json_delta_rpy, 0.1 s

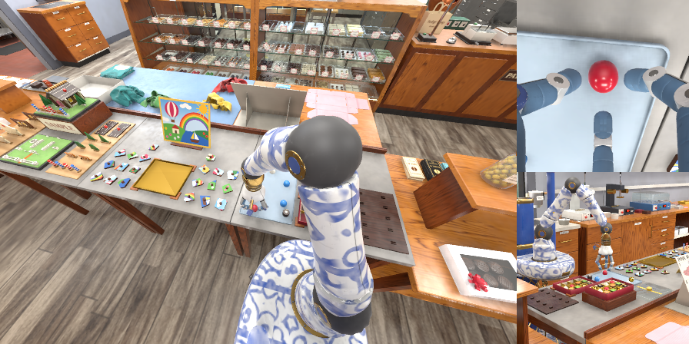R 336 264 39, 0 0 -100, 41 91 0, 42, tips 0 -29 146, 25 15 147, -25 15 147. Base. Camera 12 169 714, 59 14 -80, 23 -97 0

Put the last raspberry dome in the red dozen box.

{"arm": {"position": {"x": -0.1, "y": 0.2, "z": -5.2}, "grip": 0.29, "thumb": {"thumb_x": 0.0, "thumb_y": 1.1, "thumb_z": 0.0}, "index": {"index_x": -1.1, "index_y": -1.0, "index_z": 0.0}, "middle": {"middle_x": 1.5, "middle_y": -1.1, "middle_z": 0.0}}}
